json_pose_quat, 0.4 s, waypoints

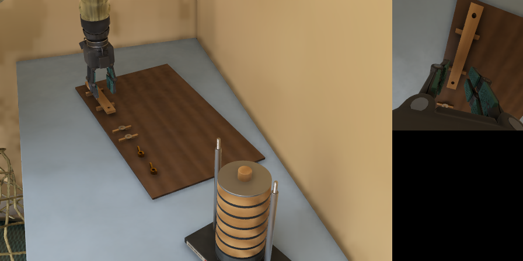R 485 176 79, -1 1 -100, 91 42 -1, 44. Base. Camera 693 -1276 942, 5 81 -58, 100 -6 0
{"arm": {"position": [0.485, 0.176, 0.079], "rotation": [0.007, -0.538, -0.843, 0.000], "gripper": 0.044}, "base": [0.000, 0.000, 0.000]}

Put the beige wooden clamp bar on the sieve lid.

{"arm": {"position": [0.483, 0.179, 0.040]}}
